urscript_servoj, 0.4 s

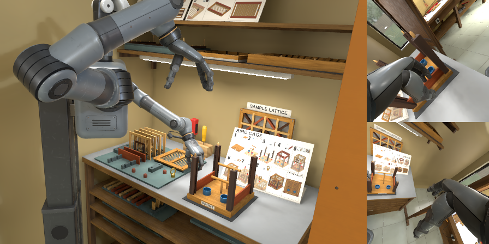R joints 99 139 -52 139 -58 82 -149, 301 -242 1440, 0 0 -100, 100 0 0, 96, tips 17 -13 122, 29 106 123, 6 107 125, -18 107 121. L joints 17 68 -50 115 72 -34 -26, 460 195 955, 3 -3 -100, -44 90 -4, 32, tips 17 -23 124, 26 -71 125, 6 -71 125, -13 -40 67. Torso joints 857. Camera 95 -1092 1588, 22 93 -29, 98 -21 6
servoj([1.7250, 2.4176, -0.9091, 2.4201, -1.0187, 1.4277, -2.5999]) # right
rq_move(0) # right
set_thumb([0.017, -0.013, 0.122]) # right
set_index([0.029, 0.106, 0.123]) # right
set_middle([0.006, 0.107, 0.125]) # right
set_ring([-0.018, 0.107, 0.121]) # right
servoj([0.2936, 1.1912, -0.8810, 2.0140, 1.2483, -0.5957, -0.4460]) # left
rq_move(171) # left
set_thumb([0.017, -0.023, 0.124]) # left
set_index([0.026, -0.071, 0.125]) # left
set_middle([0.006, -0.071, 0.125]) # left
set_ring([-0.013, -0.040, 0.067]) # left
set_torso([0.857])

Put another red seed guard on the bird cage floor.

set_index([0.029, 0.106, 0.124]) # right
servoj([0.2300, 1.4058, -0.8177, 2.0355, 1.7293, -0.7050, -1.0652]) # left
set_ring([-0.013, -0.039, 0.066]) # left
